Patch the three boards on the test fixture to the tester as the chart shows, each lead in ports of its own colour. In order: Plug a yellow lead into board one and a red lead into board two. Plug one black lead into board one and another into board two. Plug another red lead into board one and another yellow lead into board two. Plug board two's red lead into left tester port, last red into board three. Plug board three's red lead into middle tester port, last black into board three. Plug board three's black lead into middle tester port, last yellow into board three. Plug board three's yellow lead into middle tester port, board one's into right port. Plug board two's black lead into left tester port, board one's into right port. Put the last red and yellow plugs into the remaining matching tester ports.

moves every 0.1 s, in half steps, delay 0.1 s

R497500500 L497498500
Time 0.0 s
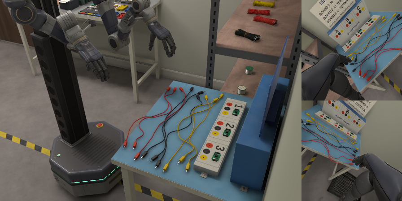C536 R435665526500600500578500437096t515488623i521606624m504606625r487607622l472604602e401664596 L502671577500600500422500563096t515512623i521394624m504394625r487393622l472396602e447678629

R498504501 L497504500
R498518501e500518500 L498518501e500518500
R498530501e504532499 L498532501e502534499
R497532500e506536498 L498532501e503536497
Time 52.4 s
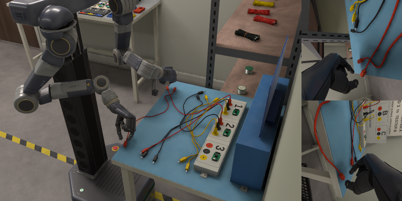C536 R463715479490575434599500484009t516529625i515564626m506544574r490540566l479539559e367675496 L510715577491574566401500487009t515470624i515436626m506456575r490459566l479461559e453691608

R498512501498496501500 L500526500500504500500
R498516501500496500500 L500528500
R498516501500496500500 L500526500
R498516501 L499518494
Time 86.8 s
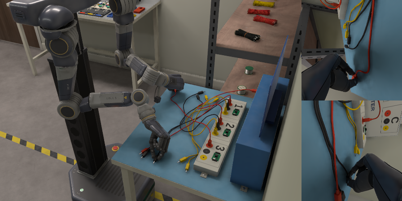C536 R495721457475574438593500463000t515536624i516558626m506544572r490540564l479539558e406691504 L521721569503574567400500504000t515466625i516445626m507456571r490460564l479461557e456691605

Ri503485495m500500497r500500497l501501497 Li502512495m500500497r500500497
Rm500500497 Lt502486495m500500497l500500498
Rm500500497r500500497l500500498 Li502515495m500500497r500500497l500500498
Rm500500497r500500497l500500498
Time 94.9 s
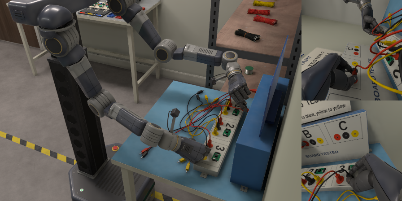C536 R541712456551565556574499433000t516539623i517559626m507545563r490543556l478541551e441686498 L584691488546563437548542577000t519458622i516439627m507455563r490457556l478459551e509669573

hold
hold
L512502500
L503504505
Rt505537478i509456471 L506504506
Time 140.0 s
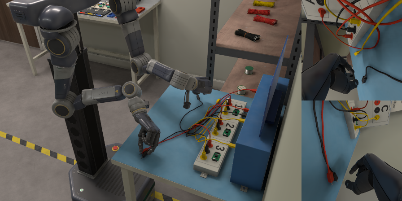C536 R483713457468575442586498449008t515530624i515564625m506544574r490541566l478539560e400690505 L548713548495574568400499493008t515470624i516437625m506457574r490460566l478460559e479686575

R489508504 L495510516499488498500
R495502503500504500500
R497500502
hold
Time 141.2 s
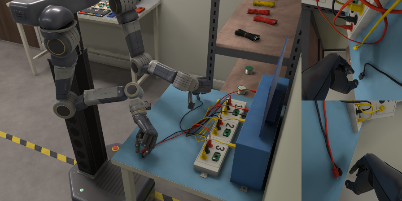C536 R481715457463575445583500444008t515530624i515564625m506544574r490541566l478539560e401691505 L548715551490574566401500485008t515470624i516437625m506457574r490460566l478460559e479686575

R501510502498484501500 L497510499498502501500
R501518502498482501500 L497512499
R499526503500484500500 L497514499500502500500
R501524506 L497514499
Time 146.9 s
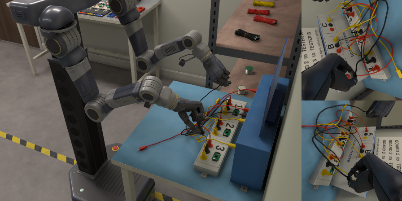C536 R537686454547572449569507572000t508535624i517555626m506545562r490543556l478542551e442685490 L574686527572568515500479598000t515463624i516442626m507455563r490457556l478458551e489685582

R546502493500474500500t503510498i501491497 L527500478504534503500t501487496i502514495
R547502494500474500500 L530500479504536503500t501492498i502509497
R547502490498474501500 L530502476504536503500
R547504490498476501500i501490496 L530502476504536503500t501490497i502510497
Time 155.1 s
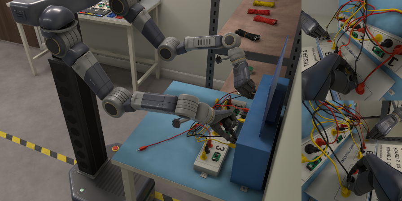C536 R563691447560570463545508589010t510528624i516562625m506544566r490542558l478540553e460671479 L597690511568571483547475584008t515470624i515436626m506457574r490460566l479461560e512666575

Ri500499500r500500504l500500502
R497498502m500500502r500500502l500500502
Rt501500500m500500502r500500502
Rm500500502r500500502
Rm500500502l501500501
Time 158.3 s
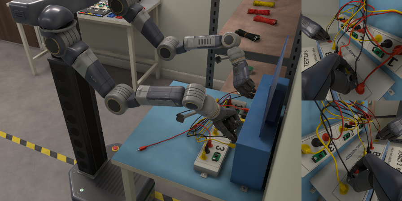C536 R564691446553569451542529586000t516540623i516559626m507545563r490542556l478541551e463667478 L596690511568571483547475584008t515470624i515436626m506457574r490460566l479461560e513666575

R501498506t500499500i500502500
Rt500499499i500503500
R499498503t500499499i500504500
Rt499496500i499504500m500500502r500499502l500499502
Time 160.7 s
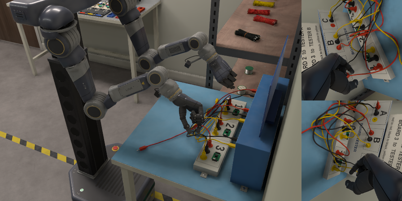C536 R529692459509565425595517526008t515530624i515563626m506544574r490540566l478539559e434689499 L578689529570569518490484598008t515470624i515436626m506457574r490460566l479461560e488685582

R458516512502534495500 L480512518496474500500
R457518510502536495500 L483514519496474500500
R458520512502536495500 L486516517496474497500
R458520512502536495500 L486518517496472497500
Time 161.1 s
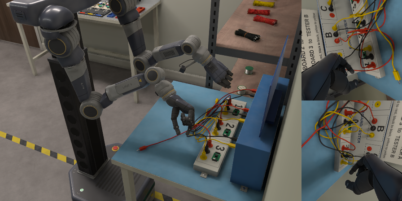C536 R518696462489566426599512496008t515530624i515563626m506544574r490540566l478539559e428690502 L574692534565570531468488594008t515470624i515436626m506457574r490460566l479461560e481688584

R460520511501536493500 L487518514495472498500
R460520511499536494500 L487520514495474498500
R460520511500536496500 L488522511496474500500
R459520509502536495500 L490524510496474500500
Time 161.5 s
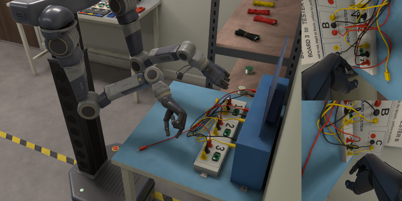C536 R509701465473567431595508470008t515530624i515563626m506544574r490540566l478539559e426691503 L571697538558570541449492586008t515470624i515436626m506457574r490460566l479461560e477689585

R461522508502534495500 L491526509496474497500
R459522509502534495500 L491528509496472497500
R459522509502536495500 L492530507495472498500
R459522509502536495500 L495530507495474498500
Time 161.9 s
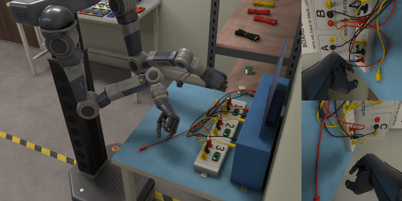C536 R501705466460569440586505449008t515530624i515563626m506544574r490540566l478539559e425691503 L570702540550571549434495575008t515470624i515436626m506457574r490460566l479461560e476689585

R459520509502536495500 L495530507496474500500
R459520509502536495500 L495530507496474500500
R459520509502534495500 L495530507496474497500
R460520506502532495500 L494528506496476497500
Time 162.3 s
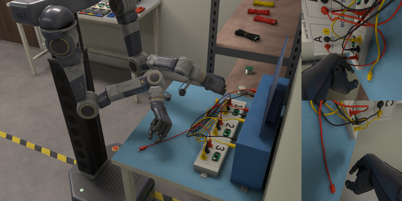C536 R492710469449572453569502427008t515530624i515563626m506544574r490540566l478539559e425691504 L568709541540573555421498561008t515470624i515436626m506457574r490460566l479461560e476689584

R463518507501532497500 L494522506496478500500
R472514507501526497500 L496516505497484499500
R481510503501516497500 L497512504499490498500
R489504501
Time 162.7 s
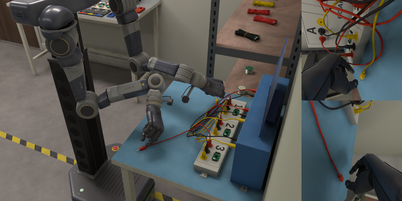C536 R484714471442574466551500414008t515530624i515563626m506544574r490540566l478539559e424691504 L567714543532574559412500547008t515470624i515436626m506457574r490460566l479461560e477688582

R497500502500502500500
hold
hold
hold
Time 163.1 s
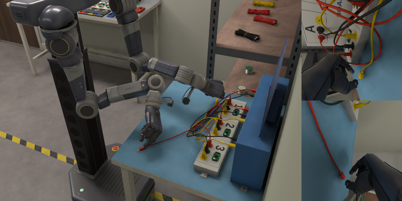C536 R483715471441574468548500412008t515530624i515563626m506544574r490540566l478539559e424691504 L567715543531574560411500546008t515470624i515436626m506457574r490460566l479461560e477688582

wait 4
R499514498 L499514498498502501500
R498528497 L501528497
R497532499502498499500 L500530500
R498526501 L497524499
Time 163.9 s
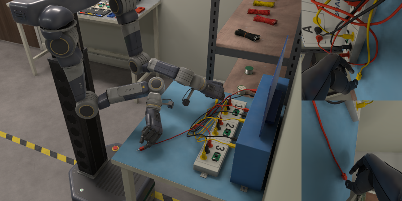C536 R483718471441574468548500412008t515530624i515563626m506544574r490540566l478539559e423691504 L567718542531575559411500546008t515470624i515436626m506457574r490460566l479461560e476688582

L497514499
R498502501 L498504501
hold
Li500501499
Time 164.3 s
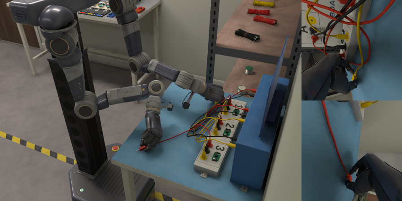C536 R483721471442575468548500412008t515530624i515564626m506544574r490540566l478539559e422691504 L567721542531575559411501546008t515470624i515436626m506457574r490460566l479461560e476689582

Rt500504500i501494500 L498502501501500502500t500497501i500506500
hold
R497502499500500500500t500505500i501493499 Lt501496500i501506500
Rt500504500i501491499 Lt500494500i501509499
R497502502t500504500i501491499 Lt500494500i501510499
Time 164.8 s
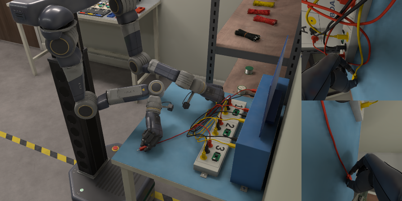C536 R483721470442575468548500413003t515534624i515561626m506544574r490540566l478539559e422691504 L568721542531574559411500547005t515467625i515438627m506457574r490460566l479461560e476688582

Rt500504500i501491499 Lt500495500i501510499
Rt500503499i501492498 Lt500496499i501509498
Rt501507497i502487495m500500498r500500499l500501499 Lt501489497i503515496m500500498r500500499l500500498
Rt501512496i503483494m500500497r500500497l501500497 Lt501484495i503520494m501500497r500500497l500500497
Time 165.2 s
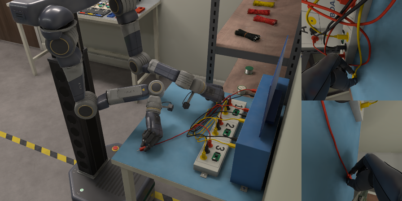C536 R483721470442575468548500413001t515536625i515559627m506544574r490540566l478539559e422691504 L568721542531574559411500547000t515464625i515441627m506457574r490460566l479461560e476688582

Rt501513496i503483494m500500497l501501497 Lt502483494i504521493m501500497l501500497
Ri503483494m500500497r500500497 Lm500500497r500500497l501499497
Rm500500497r500500497l501501498 Lt502482494m500500497r500500497
R497502502m500500497l500500498 Lm500500497l500500498
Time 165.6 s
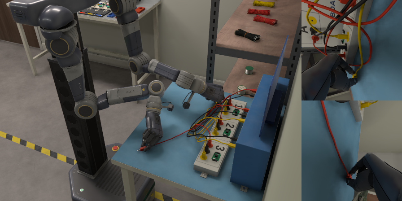C536 R483721470442575468548500412000t515537624i516559627m506544571r490540563l479540556e422691504 L568721542531574559411501546000t514464625i518443627m507457571r490460563l479461557e476688582

Rm500500497r500500497l500500498 Lm500500497r500500497l500500498
hold
Rm500500497r500501497l500501498 Lt504484495m500500498l500500498
Lt503489497i500514495m500500501r500500501l501500500
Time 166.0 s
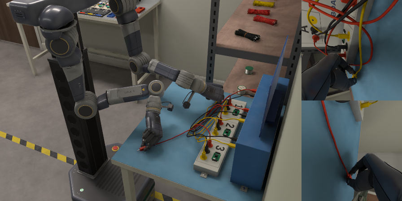C536 R483721470442575468548500413000t515537624i516558627m506544567r490540559l479540554e422691504 L568721542532574559411501546000t513463625i519443627m506457567r490460559l479460554e477688582

Rm500500497l500501498 Lt502499499i498503498m500500505r500500503l500500502
Rm500500497r499501498 Lt503506499i498494498m500500506r500501504l500501506
Lt502507499i498494498m500499506
Lt502506499i499494498m500500502r500500502
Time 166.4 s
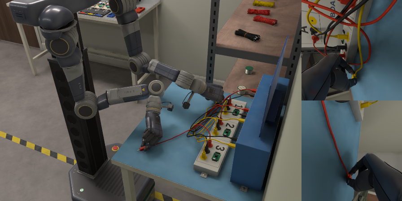C536 R483721470442575468548500413000t515537624i516558627m506544564r490541557l478541552e422691504 L568721542531574559411500546001t514465625i516441626m506457571r490460562l479461556e476689582

Rt502512496m500501499r500502499l500501499 Lt501503500i499495499m500500502r500500502
L498500501t501501501i499495500
Lt501500501r500499502
Lt501495499i501503500m500500499r500499501
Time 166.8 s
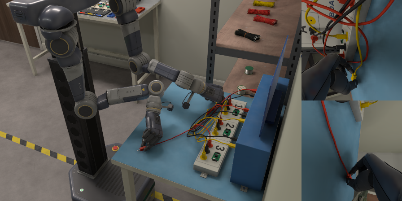C536 R483721470442575468548500413000t515537624i516558627m506545563r490543556l478542551e422691504 L567722542531574559411500546008t515469624i515436624m506457574r490461564l479461559e476689582

Lt501490497i501509498m500500497r500499498l501500498
Lt502488496i502511497
Li501509498m500500497r500500497l501499497
Lt501498500i501503500m500500497r500500497
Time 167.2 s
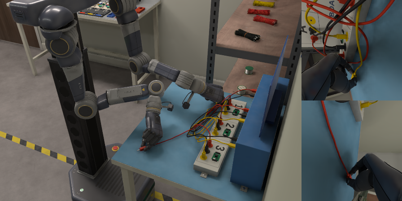C536 R483721470442575468548500413000t515537624i516558627m506545562r490543556l478542551e422691504 L567722542531575559411500546000t515463622i516440624m507457572r491460564l479461558e476689582

R497502502500500500500 L498500501500504500500t500502501i500500501m500500497l500500498
L498500501500510500500t500500501i500501500m500500497r499500497l500500498
L498500501499512498500m500500497r499499498
L500502500499512498500m500499498l500499499
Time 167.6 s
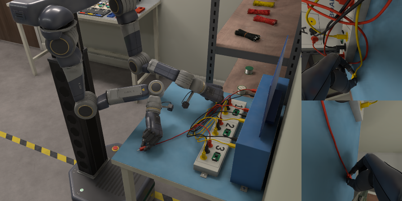C536 R483721470442575468548500413000t515537624i516558627m506545562r490543556l478542551e422691504 L567721542533575558413500549001t515465623i516440624m507456569r490460561l479461555e476689583

L500500500500510500500
Lm500500501r500499501
Lt501499500l500500501
Li500499501m500501502r500500502
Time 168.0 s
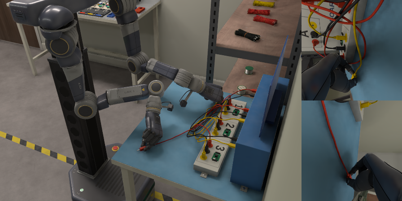C536 R483721470442575468548500413000t515537624i516558627m506545562r490543556l478542551e422691504 L568721542537574556417500555002t515465624i516440624m507456568r490459560l478460555e474689585

Lt501500500m500500502l500501502
Lt501496499i501503499r500501502
L499502503t501491497i501508497m500500499r500500499l501500500
Lt501488496i501511496m500500497r500500497l501499498
Lt501491497i501509497
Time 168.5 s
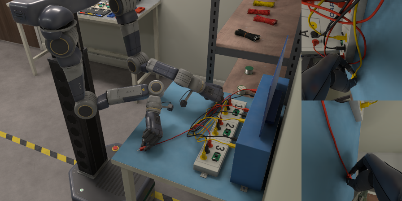C536 R483721470442575468548500413000t515537624i516558627m506545562r490543556l478542551e422691504 L568721542537574556417500555000t515464623i516441624m507456568r490459561l479460556e474689585

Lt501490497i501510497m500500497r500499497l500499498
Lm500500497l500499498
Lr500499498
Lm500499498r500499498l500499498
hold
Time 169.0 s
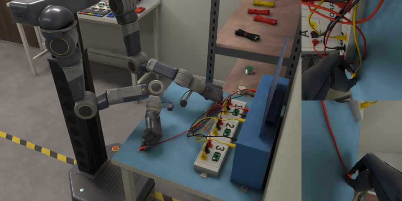C536 R483721470442575468548500413000t515537624i516558627m506545562r490543556l478542551e422691504 L568721542537574555417500555000t515463623i516441624m507456564r490458557l478459552e474689585

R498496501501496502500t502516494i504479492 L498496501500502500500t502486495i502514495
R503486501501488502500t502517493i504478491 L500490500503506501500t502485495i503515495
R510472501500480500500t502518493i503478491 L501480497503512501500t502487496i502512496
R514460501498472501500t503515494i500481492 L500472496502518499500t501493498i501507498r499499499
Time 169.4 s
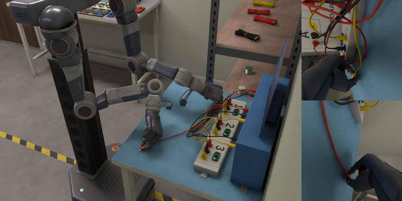C536 R484719470443574464554500416000t514537624i520557627m506545562r490543556l478542551e422691504 L568720542538574555418499558000t515463623i516442625m507455563r490458556l478458551e474690585

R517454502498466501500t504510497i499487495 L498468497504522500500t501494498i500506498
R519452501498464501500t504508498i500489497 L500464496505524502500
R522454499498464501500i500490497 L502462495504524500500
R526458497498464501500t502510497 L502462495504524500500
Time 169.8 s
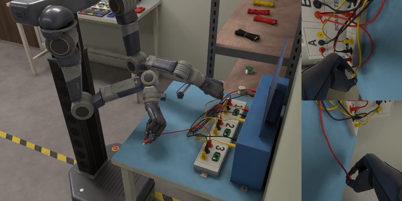C536 R488709470454573450573500432001t516535624i517557627m506545562r490543556l478542551e419692503 L569713540547573550429497571000t515463624i516441625m507455563r489457556l478458551e473690587

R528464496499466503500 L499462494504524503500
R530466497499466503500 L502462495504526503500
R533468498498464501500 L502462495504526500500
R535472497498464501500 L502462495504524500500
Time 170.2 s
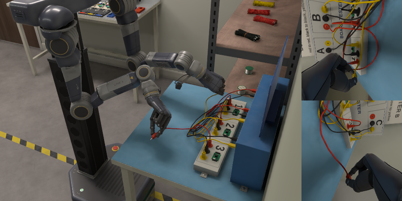C536 R496701469467572439589501454001t516535625i516557627m506545562r490543556l478542551e418692503 L569705539555572542444494583000t515463624i516441625m507455563r489457556l478458551e474690588

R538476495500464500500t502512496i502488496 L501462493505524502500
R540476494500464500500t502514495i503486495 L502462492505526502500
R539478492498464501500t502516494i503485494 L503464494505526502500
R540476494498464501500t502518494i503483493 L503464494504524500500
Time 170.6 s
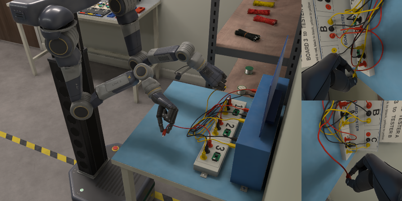C536 R505696467484572432598502480000t516536624i517557627m506545562r490543556l478542551e418692503 L570697537562570534461490592000t515463624i516441625m507455563r489457556l478458551e476689587

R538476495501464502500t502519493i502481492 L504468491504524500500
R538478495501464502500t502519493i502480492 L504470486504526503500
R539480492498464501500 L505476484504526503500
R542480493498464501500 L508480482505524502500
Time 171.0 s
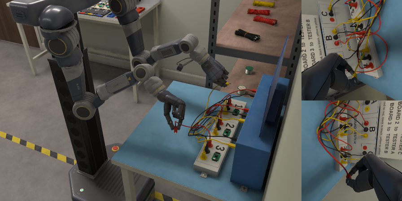C536 R515691466502571430600504507000t516536624i516557626m506545562r490543556l478542551e422691503 L572690534567570524480487597000t515463624i516441625m507455563r489457556l478458551e481688586

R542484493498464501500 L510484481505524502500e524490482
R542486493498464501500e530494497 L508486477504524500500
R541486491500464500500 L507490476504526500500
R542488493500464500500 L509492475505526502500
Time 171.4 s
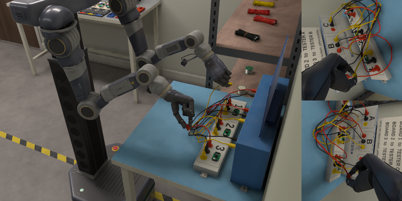C536 R526688464520571432594505534000t516536624i516557626m506545562r490543556l478542551e428690501 L574687528571570514498483598000t515463624i516441625m507455563r489457556l478458551e486686583

R542492493499464503500 L510496472504524503500
R544494492499464503500 L511498471503524501500
R544496492498464501500 L513500470504524500500
R544498492498464501500 L513500470505526502500
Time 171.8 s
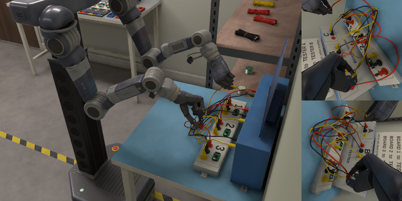C536 R536686462537571440582506558000t516536624i516557626m506545562r490543556l478542551e436688498 L577687521571570502517480596000t515463624i516441625m507455563r489457556l478458551e492683580

R546498493500464500500 L510500469504526503500
R546500493500464500500 L510500469503524501500
R546502493498464501500 L514502467504524500500
R548502492498464501500 L517504468504524500500
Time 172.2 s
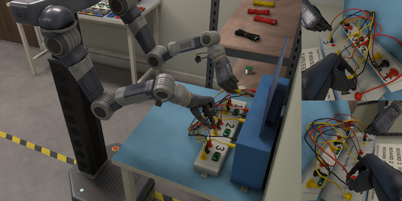C536 R549687461553571453560508579000t516536624i516557626m506545562r490543556l478542551e447682490 L581687513570571490537476590000t515463624i516441625m507455563r489457556l478458551e501677577

R549504489499466503500t502516494i503483493 L520506470503520501500
R550508486499472503500t502518493i503481492 L523510476503512501500
R544510485500482500500t502517494i503483493 L523510483500506500500
R533512486t502518493i503481492 L519508489500502500500
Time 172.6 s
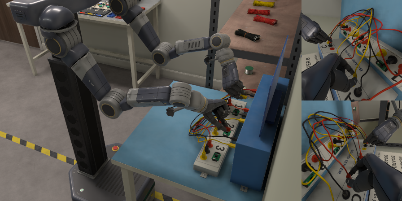C536 R559689458560572464543509590000t516536624i516557626m506545562r490543556l478542551e455676484 L585689507568572485546474585000t515463624i516441625m507455563r489457556l478458551e505673575

R518510492499498498500t502519493i504480492 L511504496
R505504497t501514495i502485495 L503502498
Rt501509498i501490497
hold
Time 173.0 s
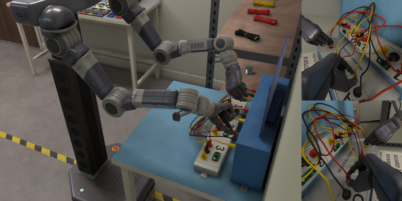C536 R563690457561571465542509590000t515537624i518557626m506545562r490543556l478542551e459672482 L588691506568572485546474585000t515463624i516441625m507455563r489457556l478458551e507671574

Rt503509497
hold
R501498502501500502500 L498496501497502495500
R503496501503500505500 L497496499494504490500
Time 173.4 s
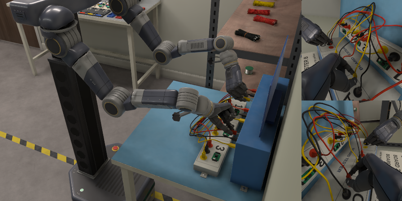C536 R563690456561571465542509590001t516536624i516558626m506545562r490543556l478542551e459672482 L588690506568571484546474585000t515463624i516441625m507455563r489457556l478458551e507671573

R504496500503500505500 L497498499492504486500
R503498498502500503500 L499498498492506486500
R503498498 L502498499496504489500
R505498497 L505496497498502492500
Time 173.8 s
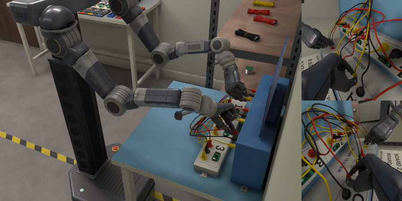C536 R564690456558574466541508591001t516536624i516558626m506545562r490543556l478542551e461670481 L588690505574563478547474584000t515463624i516441625m507455563r489457556l478458551e505674575

R505500497 L507498496498502497500
R503500498 L507498496
R503498498 L505498497
Rt500511497i502488496 Lt500493498i501508498
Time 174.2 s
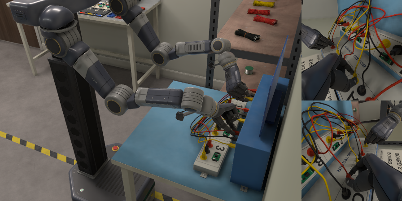C536 R565690456558574467541508591000t517536624i516558626m506545562r490543556l478542551e462669480 L590689504575561477547474584000t516463623i516441625m507455563r489457556l478458551e505673575

Rt500513496i502486495 Lt500491497i502510497
Rt500515495i503484494 Lt500489497i502512496
Rt501518493i504480492m500500501 Lt500486495i502515494
R503498496t502530486i506469485m500499502r500500501l501499501 L504502503t502475489i505526488m499500501r500501501l501501501
